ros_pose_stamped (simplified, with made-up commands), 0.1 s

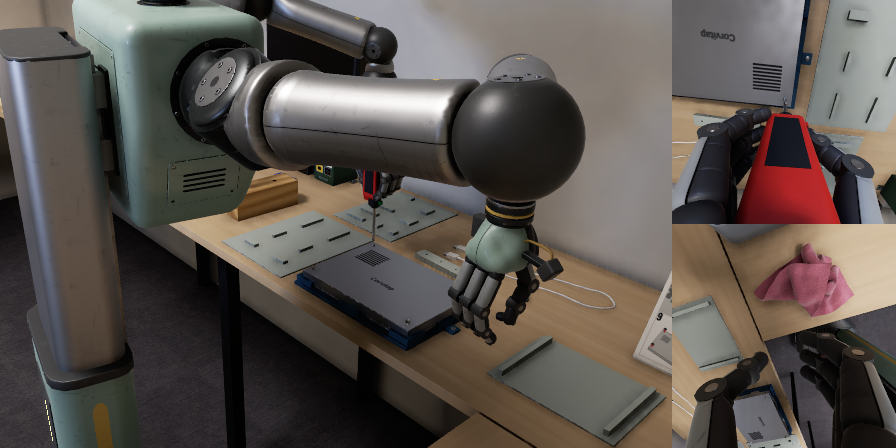R 356 -378 1032, 0 -1 -100, -100 0 0, 36, tips 0 -28 145, 23 26 146, 0 26 147, -23 26 147. L 572 240 957, 1 -2 -100, -24 97 -2, 35, tips 0 28 144, 23 -23 146, 0 -25 146, -23 -21 146. Base. Camera -230 -948 1532, 46 78 -42, 87 -50 2
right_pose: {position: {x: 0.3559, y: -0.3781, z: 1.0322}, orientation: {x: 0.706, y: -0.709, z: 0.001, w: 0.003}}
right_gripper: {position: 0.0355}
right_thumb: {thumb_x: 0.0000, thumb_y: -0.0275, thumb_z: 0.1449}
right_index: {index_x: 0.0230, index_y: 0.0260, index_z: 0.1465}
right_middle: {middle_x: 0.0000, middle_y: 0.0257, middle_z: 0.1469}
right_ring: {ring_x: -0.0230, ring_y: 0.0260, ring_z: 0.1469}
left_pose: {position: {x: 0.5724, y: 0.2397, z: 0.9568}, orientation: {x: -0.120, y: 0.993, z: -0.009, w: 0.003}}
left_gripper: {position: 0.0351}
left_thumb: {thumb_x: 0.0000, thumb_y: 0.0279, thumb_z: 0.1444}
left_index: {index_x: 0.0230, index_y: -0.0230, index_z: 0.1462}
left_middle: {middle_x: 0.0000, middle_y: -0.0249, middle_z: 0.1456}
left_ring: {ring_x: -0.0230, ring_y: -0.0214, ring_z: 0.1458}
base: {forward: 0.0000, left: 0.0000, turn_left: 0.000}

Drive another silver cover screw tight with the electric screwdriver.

right_pose: {position: {x: 0.3557, y: -0.3782, z: 1.0321}, orientation: {x: 0.706, y: -0.709, z: 0.001, w: 0.003}}
right_gripper: {position: 0.0350}
right_thumb: {thumb_x: 0.0000, thumb_y: -0.0277, thumb_z: 0.1447}
right_index: {index_x: 0.0230, index_y: 0.0257, index_z: 0.1464}
right_middle: {middle_x: 0.0000, middle_y: 0.0254, middle_z: 0.1469}
right_ring: {ring_x: -0.0230, ring_y: 0.0259, ring_z: 0.1469}
left_pose: {position: {x: 0.5735, y: 0.2370, z: 0.9700}, orientation: {x: -0.120, y: 0.993, z: -0.009, w: 0.003}}
left_gripper: {position: 0.0203}
left_thumb: {thumb_x: 0.0000, thumb_y: -0.0102, thumb_z: 0.1254}
left_index: {index_x: 0.0230, index_y: -0.0021, index_z: 0.1392}
left_middle: {middle_x: 0.0000, middle_y: 0.0000, middle_z: 0.1357}
left_ring: {ring_x: -0.0230, ring_y: -0.0019, ring_z: 0.1382}
